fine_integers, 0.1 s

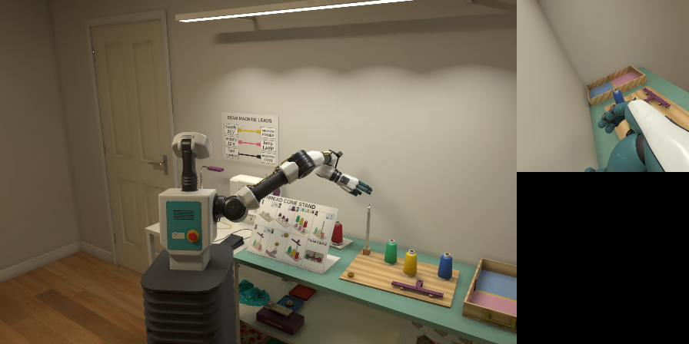R 438 -749 312, 43 -72 -54, -87 -50 -2, 59, tips 15 10 124, 24 83 125, 7 83 125, -10 40 66, -21 39 60. Base. Camera -1500 -453 912, 96 11 -26, 11 -99 -2
43766,-74928,31201,20855,-12174,11451,5863,1545,975,12444,2354,8327,12512,668,8350,12513,-961,4011,6566,-2137,3871,5951,0,0,0

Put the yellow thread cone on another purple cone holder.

43440,-75457,30978,20883,-12218,11484,5904,1560,911,12440,2356,8408,12517,671,8348,12514,-962,4013,6581,-2091,3883,5894,-1484,-2394,-689
